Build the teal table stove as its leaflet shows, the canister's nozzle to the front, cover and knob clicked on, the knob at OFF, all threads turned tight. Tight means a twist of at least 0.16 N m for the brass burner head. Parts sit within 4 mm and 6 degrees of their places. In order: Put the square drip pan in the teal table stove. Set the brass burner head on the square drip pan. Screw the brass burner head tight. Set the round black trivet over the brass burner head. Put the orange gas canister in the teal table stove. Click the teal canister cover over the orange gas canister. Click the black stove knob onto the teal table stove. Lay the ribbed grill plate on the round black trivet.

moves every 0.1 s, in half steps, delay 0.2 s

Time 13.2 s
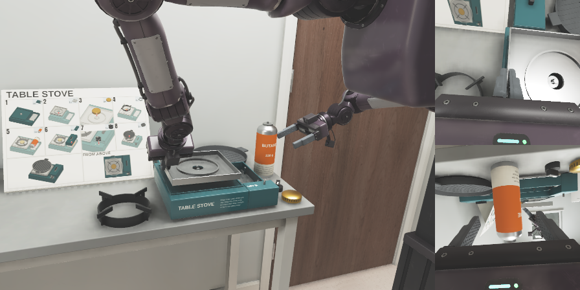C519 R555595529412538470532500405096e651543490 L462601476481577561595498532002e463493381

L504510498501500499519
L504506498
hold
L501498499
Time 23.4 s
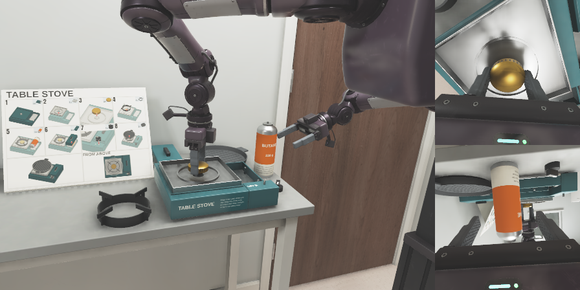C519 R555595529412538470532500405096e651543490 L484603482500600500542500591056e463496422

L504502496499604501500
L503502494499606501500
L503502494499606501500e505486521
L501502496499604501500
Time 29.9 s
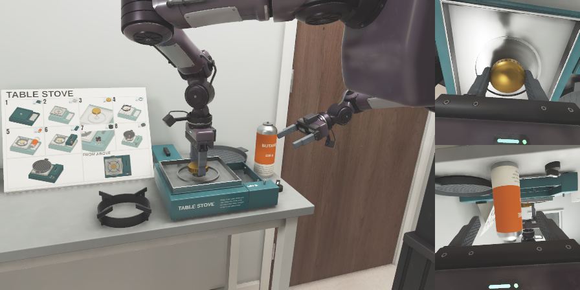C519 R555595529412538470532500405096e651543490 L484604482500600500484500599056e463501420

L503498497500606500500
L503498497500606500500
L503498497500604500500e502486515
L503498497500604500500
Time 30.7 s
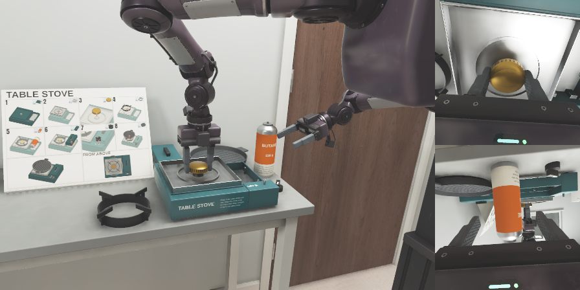C519 R555595529412538470532500405096e651543490 L484604482500600500600500504056e463496422

L501498496500604500500
L501498496499604501500
L501498496499604501500
L501498496499606501500
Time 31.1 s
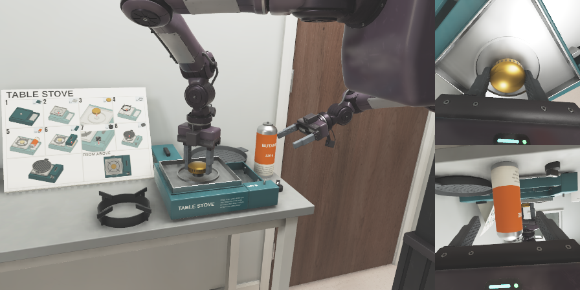C519 R555595529412538470532500405096e651543490 L484604482500600500579500439056e463493424

L501498496499598501514e505486518
L501498496499560501500
L501498496499520501500
hold
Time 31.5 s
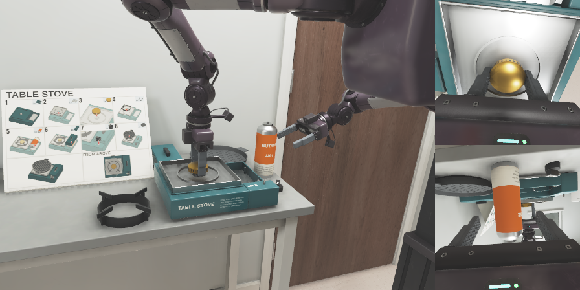C519 R555595529412538470532500405096e651543490 L484604482500600500525500403056e463490425

hold
hold
L501498501500492500500
L501498501500456500500
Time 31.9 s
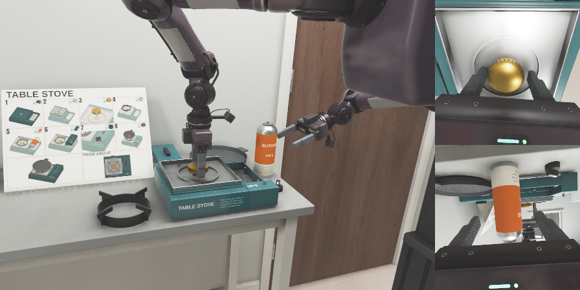C519 R555595529412538470532500405096e651543490 L484604481500600500524500403070e463490426

L501498499500416500500
L501498499501398501500
L501498499501396501500
L501498499500396500500e502510504
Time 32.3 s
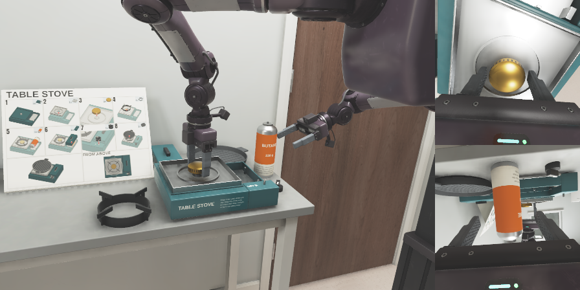C519 R555595529412538470532500405096e651543490 L484604482500600500570500428070e463493424

L501498499500394500500
L503498500501394501500
L503498497501396501500
L503498497500396500500
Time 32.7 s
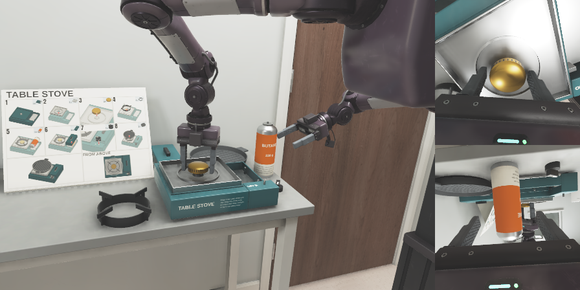C519 R555595529412538470532500405096e652543490 L484604482500600500600500500070e463495423

L501500499500394500500
L501500499500396500500e501508501
L501498499500396500500
L503498500501394501500
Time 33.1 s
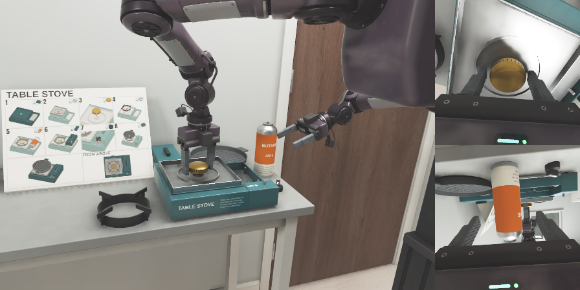C519 R555595529412538470532500405096e651543490 L484605482500600500562500578070e463498421

L501498499501394501500
L501498499500396500500
L501498499500396500500e501508501
L501498499500396500500
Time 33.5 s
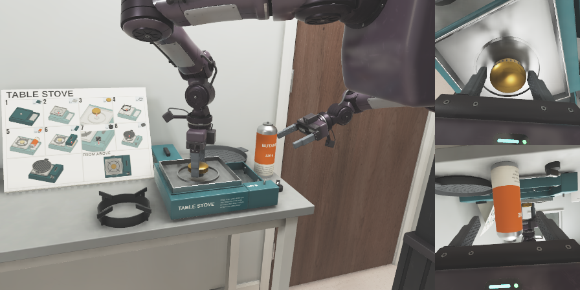C519 R555595529412538470532500405096e651543490 L484604482500600500497500600070e463501420

L503498500500394500500
L501498499500394500500
L501498499500396500500e503508505
L503498497500396500500
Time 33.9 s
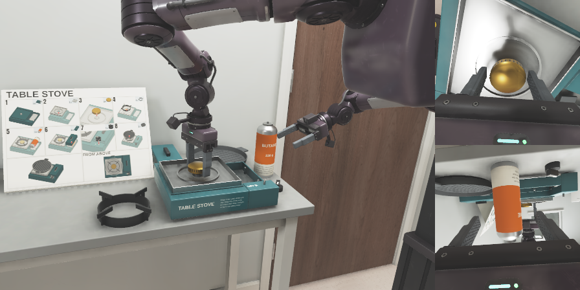C519 R555595529412538470532500405096e651543490 L484604482500600500426500567070e463503419

L503498500501396501500
L501500499500394500500
L501498499500394500500
L503498497500396500500e501506501
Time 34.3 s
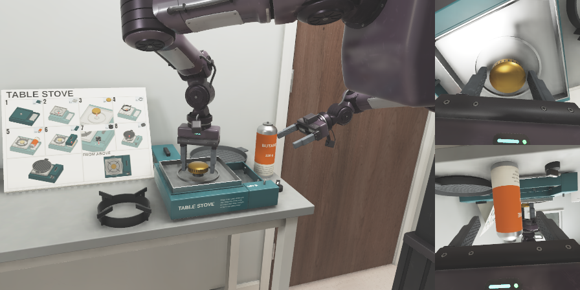C519 R555595529412538470532500405096e651543490 L484604482500600500400500494070e463505418

L504498498500402500460
L501498499500434500460
L501498499500472500460
L501498499500492500460
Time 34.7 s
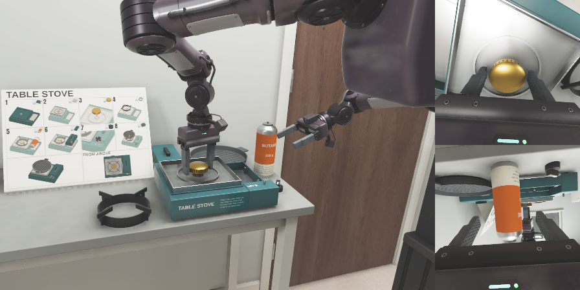C519 R555595529412538470532500405096e651543490 L484604482500600500427500432059e463506417

L501498499500498500460
L501498499501500501490
L501498499501502501490
L501498499500502500490
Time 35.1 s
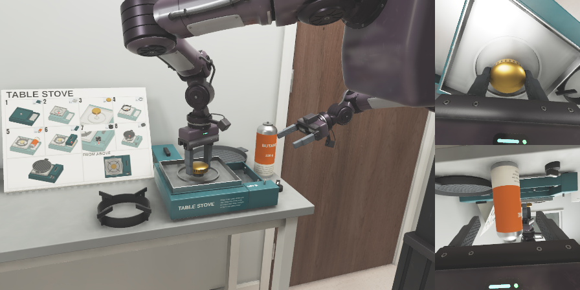C519 R555595529412538470532500405096e651543490 L485604482500600500428500430056e463507417

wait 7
L500498497
hold
hold
L500498497500544500500
L500498497500588500500
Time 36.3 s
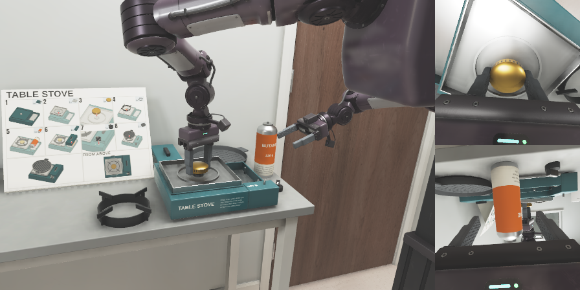C519 R555595529412538470532500405096e651543490 L484604482500600500425500434056e463507417

L500498497500604500500
L500498497500604500500e499488510
L500498497500604500500
L500498497500604500500
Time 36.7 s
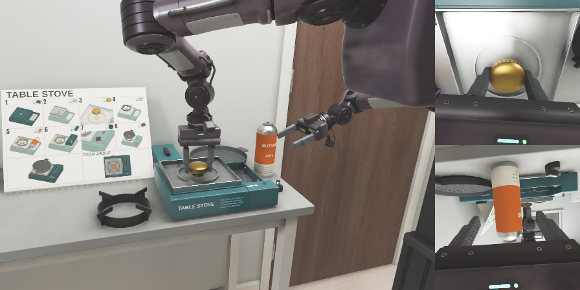C519 R555595529412538470532500405096e651543490 L484605482500600500400500496056e463505418

L500498497499604501500
L501498496499604501500e501488514
L501498496500606500500
L501498496500606500500
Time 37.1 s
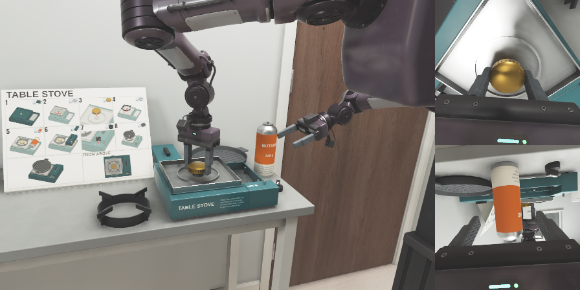C519 R555595529412538470532500405096e651543490 L484605482500600500427500568056e463503419

L501498496499604501500
L501498496499604501500
L501498496500606500500e501488511
L501498496499606501500
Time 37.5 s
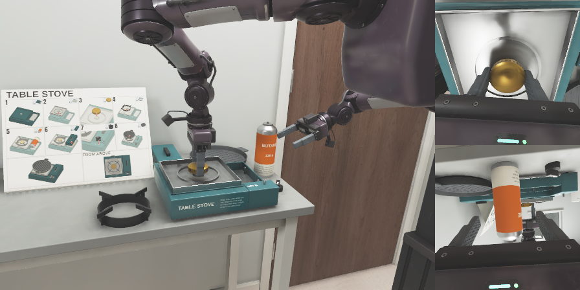C519 R555595529412538470532500405096e651543490 L484605482500600500498500600056e463501420

L501498496499604501500
L501498496499604501500
L501498496499606501500e502486515
L501498496499606501500
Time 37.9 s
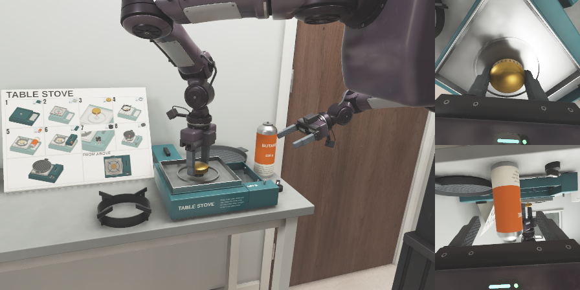C519 R555595529412538470532500405096e651543490 L484605482500600500570500572056e463499421

L501498496499606501500
L501498496499604501500
L500498494500604500500
L500498494500604500500e502484513
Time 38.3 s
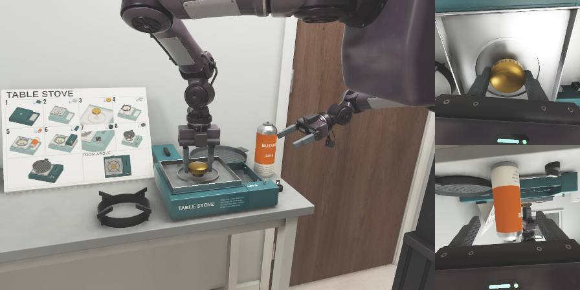C519 R555595529412538470532500405096e651543490 L484605482500600500600500500056e463496423

L500498494499606501500
L500498494499606501500
L500498494499604501500
L500498494499598501514
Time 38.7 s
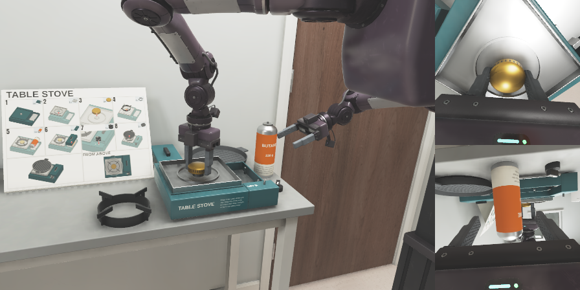C519 R555595529412538470532500405096e651543490 L485605482500600500563500422056e463493424

L500498494499562501500
hold
hold
hold
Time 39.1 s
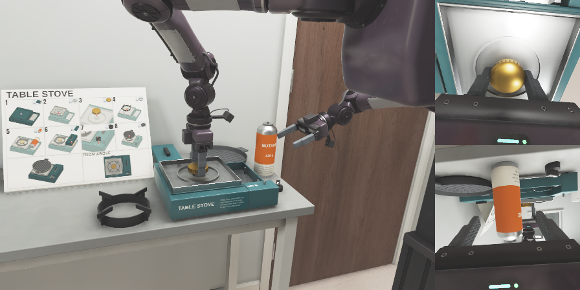C519 R555595529412538470532500405096e651543490 L484605481500600499530499405067e463491425

hold
L501498501501492501500
L501498501501456501500e502504504
L503498500500416500500
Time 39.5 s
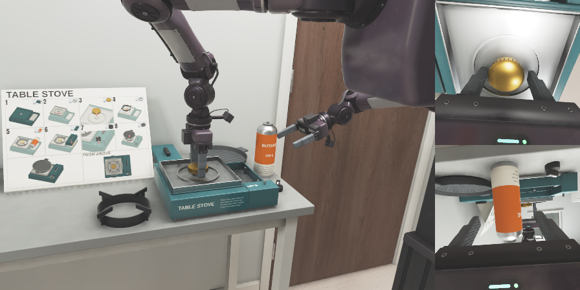C519 R555595529412538470532500405096e651543490 L484605482499600500532500405070e463491425

L503498497500398500500
L501500496500396500500
L503498497501396501500e500512497
L501498499501394501500
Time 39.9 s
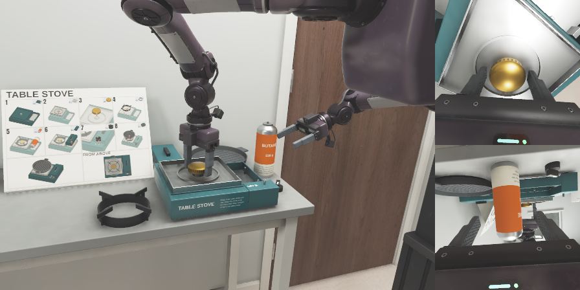C519 R555595529412538470532500405096e651543490 L484605482500600499586500449070e463494424

L503498500500394500500
L501498499500396500500
L501498499501396501500e501510501
L501498499501394501500
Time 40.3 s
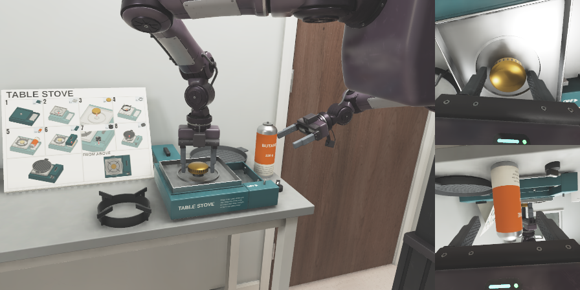C519 R555595529412538470532500405096e651543490 L484605482500600499597500526070e463497422

L503498497500396500500
L503500497500396500500
L501498499500394500500
L503498500501394501500e501508501
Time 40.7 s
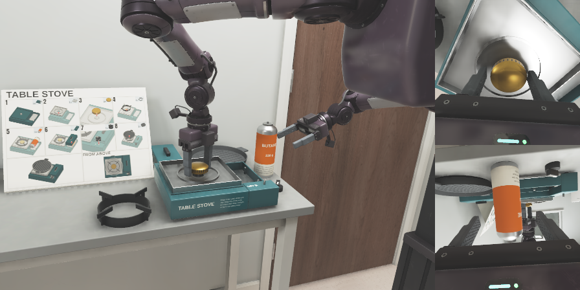C519 R555595529412538470532500405096e651543490 L484605481500600500540501592070e463499420

L503498500501396501500
L501498499500396500500
L500498497500394500500
L501498499500394500500
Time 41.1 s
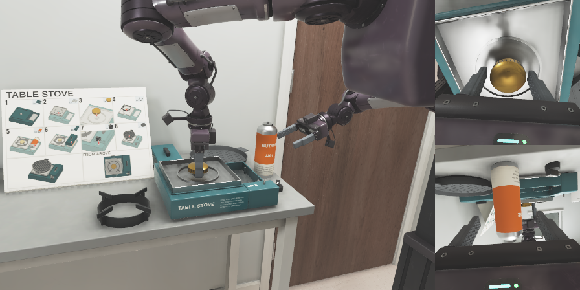C519 R555595529412538470532500405096e651543490 L484605482500600500471500596070e463502419

L501498499500396500500e502504504
L503500497500396500500
L503498500501394501500
L503498497500396500500
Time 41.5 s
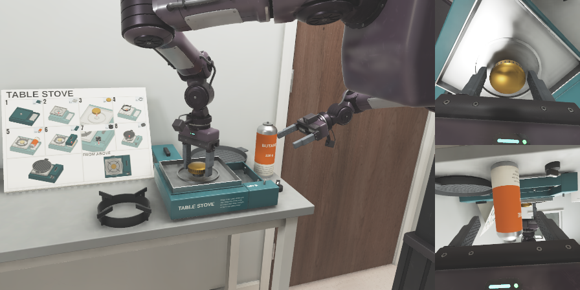C519 R555595529412538470532500405096e651543490 L484605482500600500411500546070e463503419

L501498499500396500500
L501498499500396500500
L503498500500394500500e503508503
L501498499500402500460
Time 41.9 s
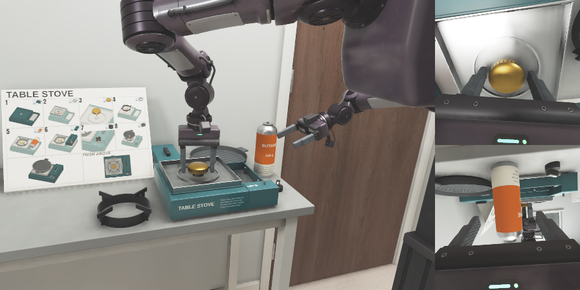C519 R555595529412538470532500405096e651543490 L484605482500600500405500469070e463506417

L501498499501436501460
L503500497500472500460
L503498500500492500500
hold
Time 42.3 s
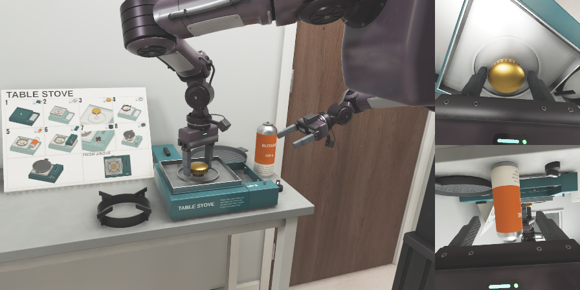C519 R555595529412538470532500405096e651543490 L484605482500600500432500427070e463507417

L501498499500500500460
L500498497500500500490
L500498497500500500490
L500498497500500500490
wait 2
L500498497500544500500
L500498497500588500500
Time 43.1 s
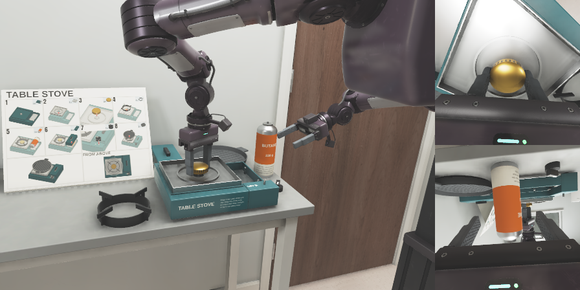C519 R555595529412538470532500405096e651543490 L484605482500600500433500426056e464507417

L500498497500604500500e498486509
L500498497500606500500
L500498497500606500500
L500498497500606500500
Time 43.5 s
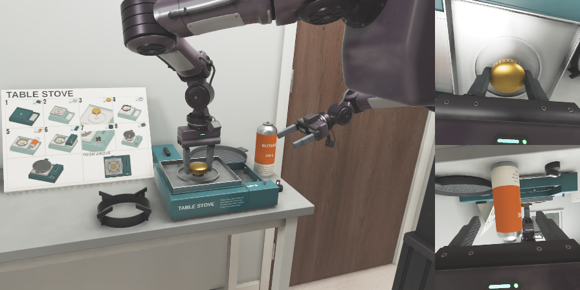C519 R555595529412538470532500405096e651543490 L484605482500600500402500479056e463505418

L500498497500606500500
L501498496500606500500
L501498496500604500500e501486514
L501498496500604500500
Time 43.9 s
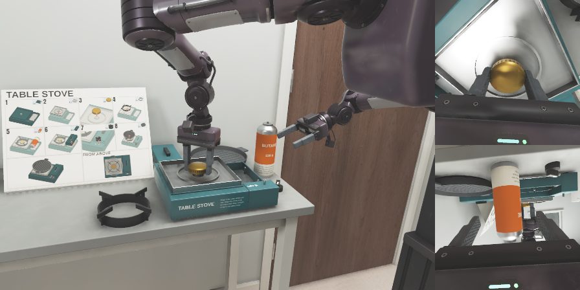C519 R555595529412538470532500405096e651543490 L484605482500600500417500556056e463504418

L501498496500606500500
L501498496500606500500
L501498496500606500500
L501498496500606500500
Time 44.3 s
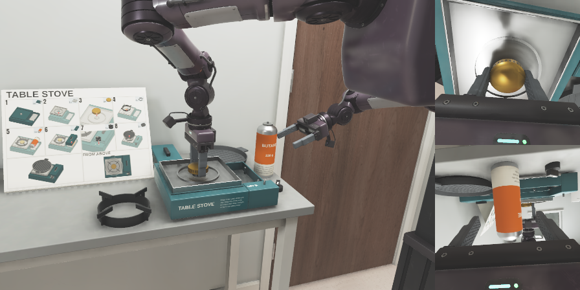C519 R555595529412538470532500405096e651543490 L484605482500600500492500600056e463501420

L501498496500606500500e501484514
L501498496500604500500
L501498496499604501500
L501498496499606501500
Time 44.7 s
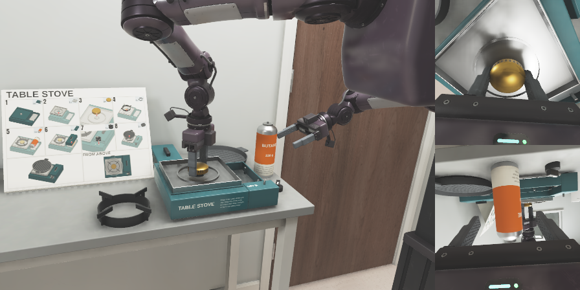C519 R555595529412538470532500405096e651543490 L484605482500600500558500582056e463498421

L501498496499606501500
L501498496499606501500
L500498494499606501500e502482515
L500498494499606501500
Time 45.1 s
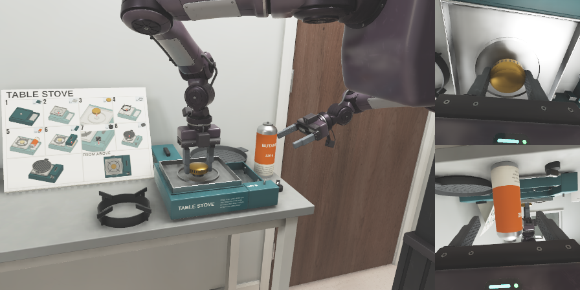C519 R555595529412538470532500405096e651543490 L484605482500600500599500516056e463496422

L500498494499604501500
L500498494499604501500
L500498494499606501500
L500498494499600501500
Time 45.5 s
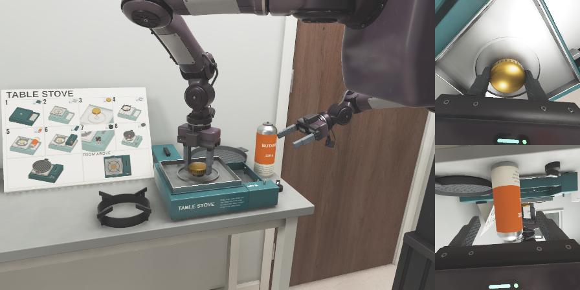C519 R555595529412538470532500405096e652543490 L484605482500600500575500434056e463493424

L500498494500562500500
L503498497500526500490
L503498497500510500490
L504498498500506500490
